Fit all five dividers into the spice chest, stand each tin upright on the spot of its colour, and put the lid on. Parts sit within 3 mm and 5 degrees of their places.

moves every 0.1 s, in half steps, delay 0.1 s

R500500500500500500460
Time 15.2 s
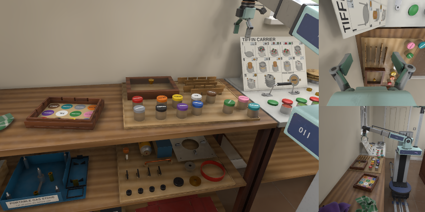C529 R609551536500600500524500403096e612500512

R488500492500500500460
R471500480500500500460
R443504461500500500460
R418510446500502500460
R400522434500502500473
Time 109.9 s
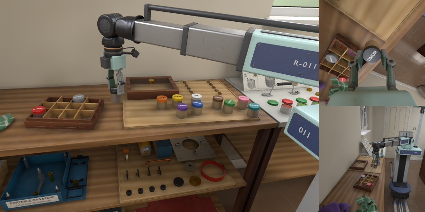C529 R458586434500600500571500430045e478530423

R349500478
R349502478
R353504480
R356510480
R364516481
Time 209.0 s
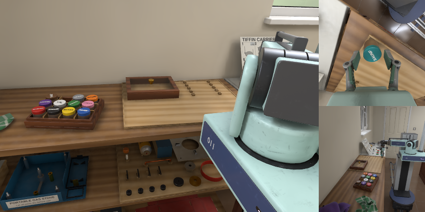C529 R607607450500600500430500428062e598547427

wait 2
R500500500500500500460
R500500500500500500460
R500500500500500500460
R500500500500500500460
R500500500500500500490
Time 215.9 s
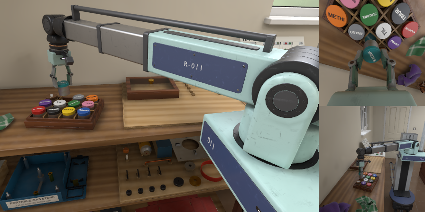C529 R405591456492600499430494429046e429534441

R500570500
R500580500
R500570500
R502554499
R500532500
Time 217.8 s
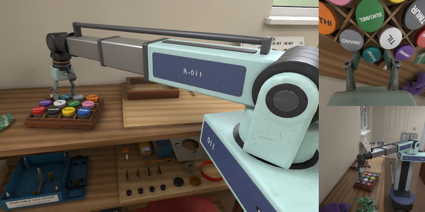C529 R405606456492600499430494429062e429547441

R522432511500490500500
R544428523502482499500
R574442541502472499500
R601464555502466499500
R617484565502462499500
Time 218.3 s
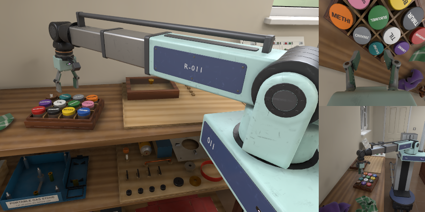C529 R412595459493600499437495423062e437537445

R626496570503462497500
R630502572503462497500
R632504571503460497500
R633504572502460496500
R632504571502460496500
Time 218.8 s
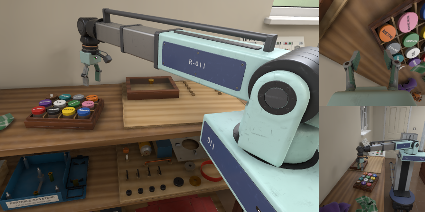C529 R436594473494600499459496409062e458537457

R632504571502460496500
R632504571502460496500
R633504572502460496500
R632504574502460496500
R632504574502460496500
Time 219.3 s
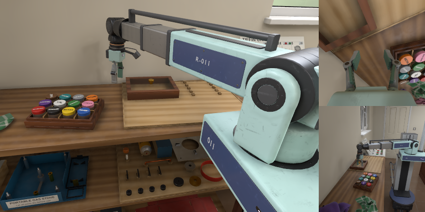C529 R461595487497600498485498401062e479538468

R630504572502460496500
R629504571502462496500
R622504566502464496500
R605502557503470497500
R582502544503478497500
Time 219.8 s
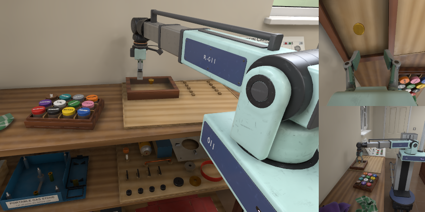C529 R484595499499600499508499400062e495538478

R551500528
hold
R509500505
hold
hold
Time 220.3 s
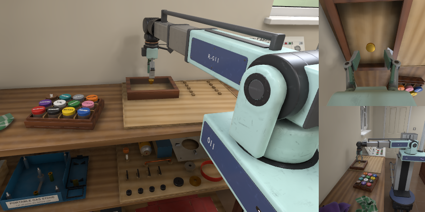C529 R494596505500600500517500402062e504538482

hold
R501520504500500500484
R502538506
R503552507
R503552503
R501538502
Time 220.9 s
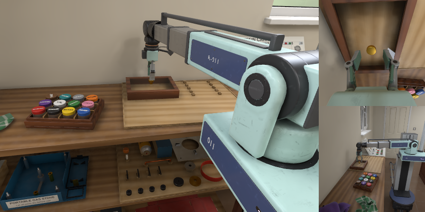C529 R495600506500600500517500402049e504542483

R500522500
hold
hold
hold
hold
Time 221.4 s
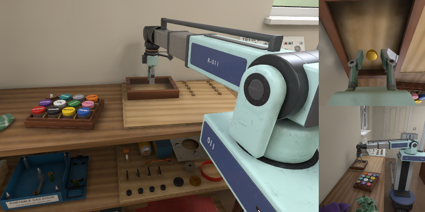C529 R495605506500600500517500402046e504546483

hold
hold
R500500500500500500460
R500500500500500500460
R500500500500500500460
R500500500500500500469
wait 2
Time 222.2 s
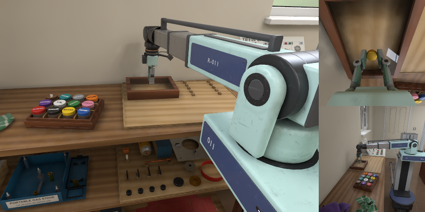C529 R495605506500600500517500402027e504546483

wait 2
R500478500
R500454500
R500424500
R496408495500502500500
R478404482
R454414465500504500500
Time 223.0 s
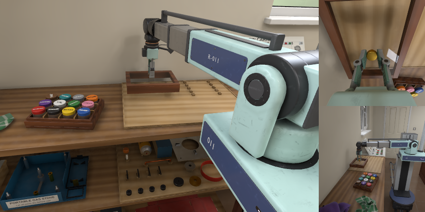C529 R494593506500600500517500401027e504536483

R426436444500504500500
R405460427500506500500
R394480416500506500500
R387488411500506500500
R385492408500506500500
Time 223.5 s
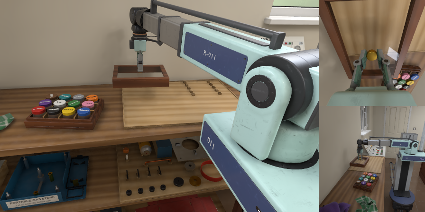C529 R477585493501600500513500401027e489529471

R385494408500506500500
R383496407498506501500
R383496407498506501500
R383496409498506501500
R383496409500506500500
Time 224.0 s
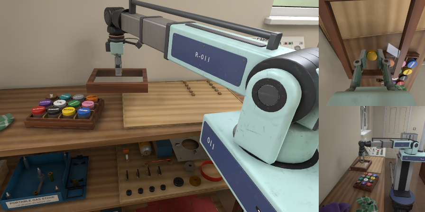C529 R457584477501600500509500400027e474529458

R383496409500508500500
R385496408
R383494407500506500500
R385494408498506501500
R386494410498506501500
